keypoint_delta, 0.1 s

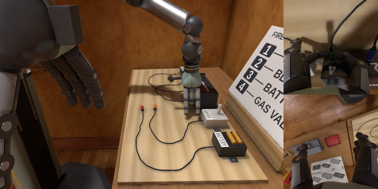R -111 136 188, 0 100 0, 26 0 96, 126, tips 0 -75 145, 23 74 147, 0 74 147, -23 74 147. L 201 420 732, 7 100 -1, 17 0 98, 8, tips 0 15 128, 23 -81 144, 0 -10 129, -23 -81 144. Base. Camera 452, -2 46 89, 100 3 0

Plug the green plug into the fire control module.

R501501499499499501499499501 L510498498501500490503499505t500481486i500500500m500528480r500500500 B500500500
